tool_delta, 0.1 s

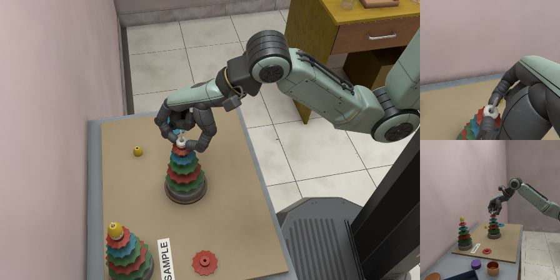R -57 608 463, -18 93 -32, -87 0 49, 9, tips 23 36 128, 24 73 131, 8 54 76, -14 52 67. Camera 782, 0 79 62, 100 0 0

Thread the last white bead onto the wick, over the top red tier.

R500500499500500500504t500496501i500503500m500500500r500500500
